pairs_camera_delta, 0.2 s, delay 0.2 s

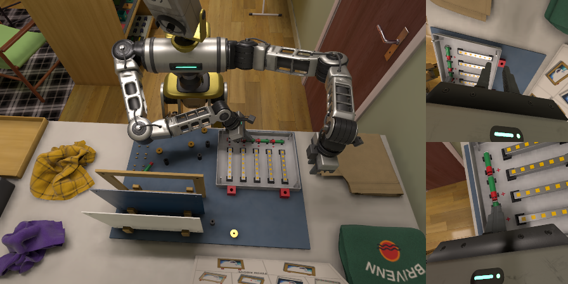R 150 -17 1039, 58 45 68, -5 85 -52, 0. L 323 79 806, 0 52 86, -6 85 -52, 26. Base. Camera 1726, 0 -52 -86

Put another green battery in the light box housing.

R: position x=-4 y=+12 z=+17 rotation rx=+0.1 ry=-1.5 rz=+1.3 | L: position x=+1 y=+1 z=+1 rotation rx=+0.1 ry=+0.0 rz=+0.0 | base forward=+0 left=+0 turn_left=+0.0
